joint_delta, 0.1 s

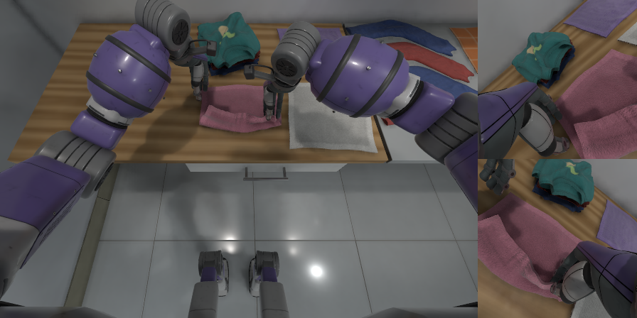R joints 84 33 -70 99 48 -86 61, 495 -85 805, -37 1 -93, 93 -1 -37, 0, tips 16 45 122, 21 55 125, 4 55 125, -13 50 122. L joints 68 19 -35 93 28 -95 27, 556 108 837, -26 4 -97, -96 13 26, 32, tips 15 -23 124, 21 -70 125, 4 -70 125, -13 -71 121. Torso joints 406. Base. Head 0 66. Camera 154 0 1262, 41 0 -91, 0 -100 0

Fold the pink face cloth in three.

R505482502452522502473500t504524487i499483492m501492496r500500500 L500500500500500500500499t500499500i501500500m500500500r500500500
